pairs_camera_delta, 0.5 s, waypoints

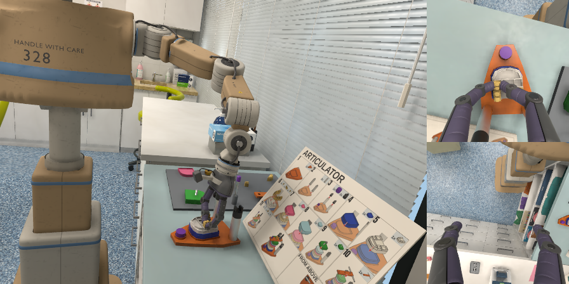R -559 -205 645, -15 94 30, 93 4 36, 126, tips 0 -74 146, 0 74 147. L -17 213 818, -33 93 20, -46 -34 82, 5, tips 0 10 145, 0 -12 146. Base. Camera 509, 15 -94 -30

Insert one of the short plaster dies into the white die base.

R: rotation rx=+0.0 ry=+0.0 rz=-0.1 | L: position x=-2 y=+9 z=+3 rotation rx=+0.0 ry=-0.4 rz=+0.2 grip=-5 thumb thumb_x=+0 thumb_y=-25 thumb_z=-15 index index_x=+0 index_y=+38 index_z=-26 | base forward=+0 left=+0 turn_left=+0.0
